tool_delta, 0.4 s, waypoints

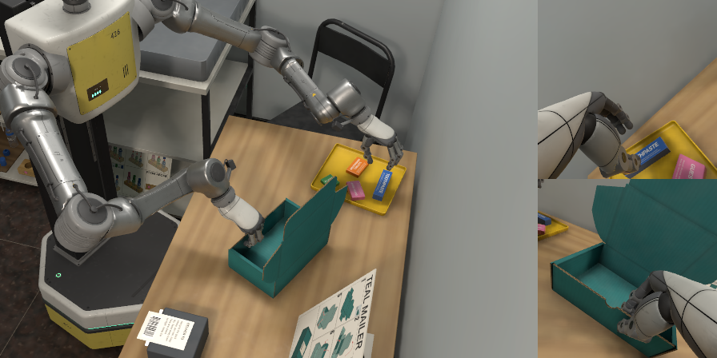R 18 1316 1063, 8 99 11, 82 0 -57, 0, tips 17 40 135, 25 58 136, 6 56 136, -11 55 132. L 388 1258 1304, 15 99 -7, -90 17 40, 43, tips 14 -21 134, 24 -80 136, 6 -80 135, -11 -81 131. Base. Camera 2137, 4 72 70, 100 -5 0

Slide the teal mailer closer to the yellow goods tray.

R500500500500500500503t500497500i500503500m500502500r500502500 L496497527501500499499t500500500i500501500m500500500r500500500 B500500500
